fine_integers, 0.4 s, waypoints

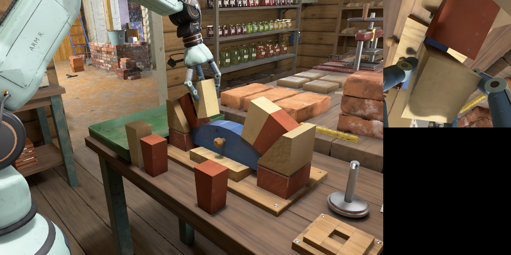R 581 -41 209, 14 -21 -97, 98 -10 16, 48, tips 0 -50 147, 16 17 149, -15 17 149. Base. Camera -146 -616 454, 69 62 -37, 65 -76 -4
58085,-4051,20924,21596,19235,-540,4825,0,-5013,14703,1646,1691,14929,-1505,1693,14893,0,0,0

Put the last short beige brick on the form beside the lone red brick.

57962,-3952,18988,21413,19025,-328,3300,0,-2027,14021,891,417,14495,-610,-72,14263,0,-4,0
